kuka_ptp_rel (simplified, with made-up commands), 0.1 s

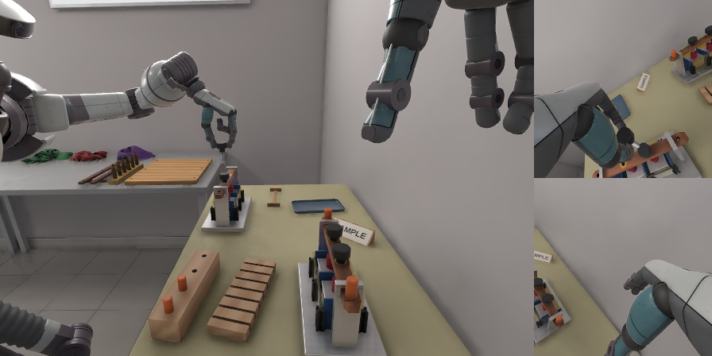R joints 23 110 19 91 106 -64 8, 679 -611 431, 0 0 -100, 100 0 0, 119, tips 21 -14 152, 30 130 154, 6 130 155. L joints 117 53 -71 126 70 -81 52, 643 108 276, 0 0 -100, -93 37 0, 15, tips 21 -33 153, 23 -81 155, 9 -55 79. Torso joints 405. Base. Camera 446 -784 461, 35 88 -32, 93 -37 -2

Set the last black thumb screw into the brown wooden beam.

L: PTP_REL {A1 -0.43, A2 1.16, A3 -0.38, A4 -0.38, A5 -1.42, A6 -0.60, A7 1.76}
L: GRIP(0.6)
